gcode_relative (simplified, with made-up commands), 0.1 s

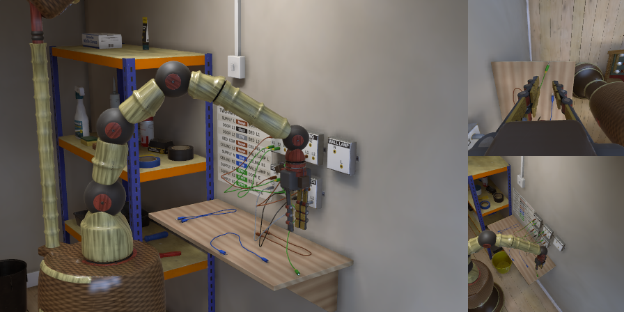R 399 -474 166, -1 -3 -100, -95 32 0, 30. Base. Camera -1266 -1382 854, 80 55 -24, 57 -82 0

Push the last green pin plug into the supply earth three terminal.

G91 G1 X-0.8 Y-0.9 Z-21.5 A-0.1 B-0.3 C-5.3 S30.4
